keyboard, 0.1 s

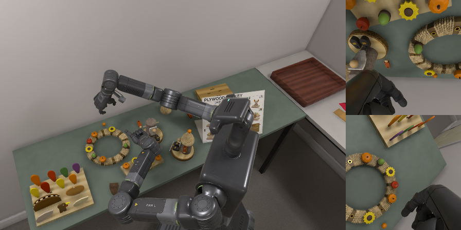R -254 1088 976, 17 88 45, -73 42 -54, 33, tips 15 14 124, 16 79 125, 7 44 74, -10 40 66, -21 39 60. L -144 1154 871, -78 0 63, -32 -87 -39, 17, tips 15 -25 124, 15 -69 126, 6 -44 74, -9 -40 66, -22 -39 60. Base. Camera 1374, 6 75 66, 100 -7 0

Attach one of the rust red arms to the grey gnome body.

R> d2 f3 w2 x2 thumb 0 2 0 index 0 -1 0 L> x1
